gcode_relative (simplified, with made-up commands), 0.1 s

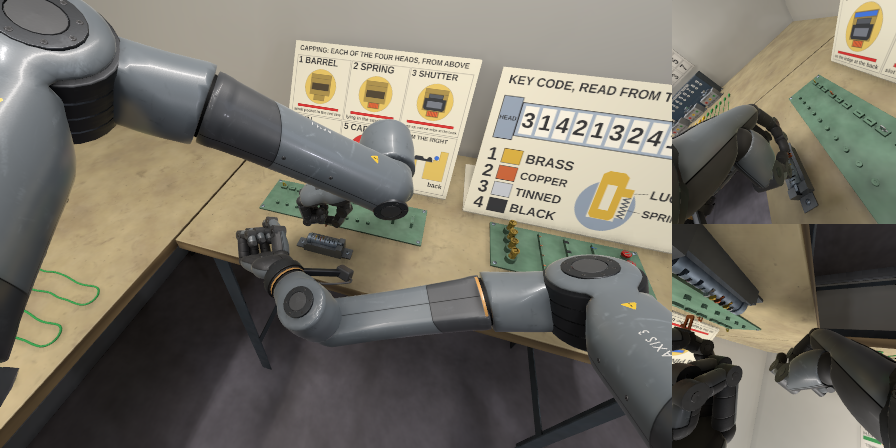R 529 191 918, 81 37 46, 16 61 -78, 0, tips 38 63 102, 25 42 64, 6 40 65, -13 37 59. L 556 73 880, 1 0 -100, -24 -97 0, 0, tips 17 -39 108, 24 -51 109, 6 -44 66, -13 -42 59. Base. Head 6 46. Camera 130 8 1322, 69 7 -72, 10 -99 0

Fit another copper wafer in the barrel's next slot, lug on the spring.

T2 G91 G1 X-6.4 Y-1.5 Z-2.7 A-0.3 B-0.5 C3.6 S0.0
